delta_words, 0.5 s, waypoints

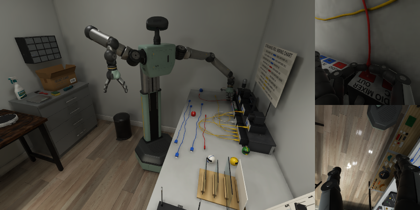R -305 397 997, 0 100 0, 100 0 8, 126, tips 0 -75 145, 23 74 147, 0 74 147, -23 74 147. L 767 750 1501, -14 91 -39, 30 41 86, 1, tips 0 12 127, 23 -104 128, 0 -7 130, -23 -98 133. Base. Camera 764, -1 46 89, 100 2 0

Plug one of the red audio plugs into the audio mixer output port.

R right 0 tipaway 0m500500500r500500500 L right 16 up 2 near 8 ccw 1 tipright 1 close 1t500481486i500500500m500530473r500492493 B500500500
